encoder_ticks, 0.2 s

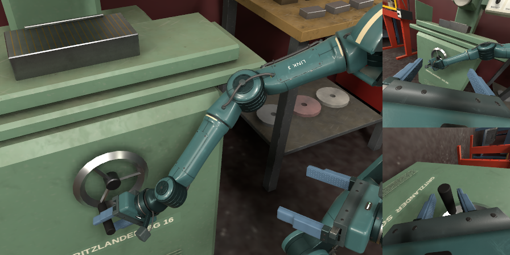R joints 65 25 -109 44 -161 38 1, 693 -346 605, 73 -35 -59, 63 -2 78, 52. L joints 54 47 -74 133 13 -25 -130, 398 -30 910, 47 -87 -14, -88 -47 -2, 110. Torso joints 259. Camera 749 268 1391, -34 -70 -63, -90 43 1
2788,2328,803,2545,213,2476,2055,52,2665,2586,1203,3564,2201,1769,573,110,259

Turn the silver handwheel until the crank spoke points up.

2774,2270,760,2412,265,2398,2048,22,2663,2586,1203,3563,2199,1772,573,110,260
